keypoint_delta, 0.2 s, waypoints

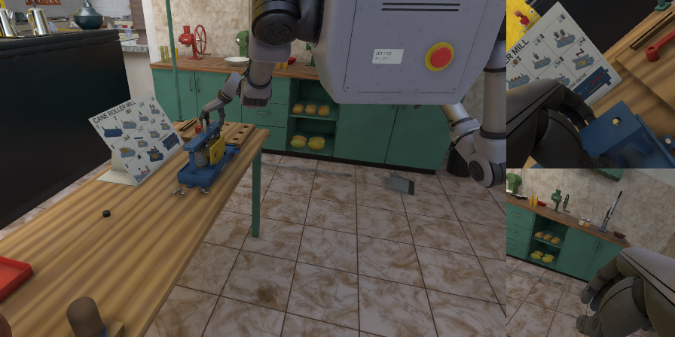R 602 325 1099, -14 92 38, 42 -29 86, 14, tips 15 32 124, 22 61 125, 5 61 125, -11 40 66, -27 38 60. L -169 487 1282, -1 100 -4, 96 0 -27, 39, tips 15 -20 124, 23 -74 125, 5 -74 126, -13 -75 122, -33 -68 110. Base. Camera 645, 0 48 88, 100 -1 0

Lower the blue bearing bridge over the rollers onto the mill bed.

R501500500t500500500i500500500r500500500l500500499 L502504499505500498496500501t500500500i500499500m500499500r500499500l500499500 B500500500
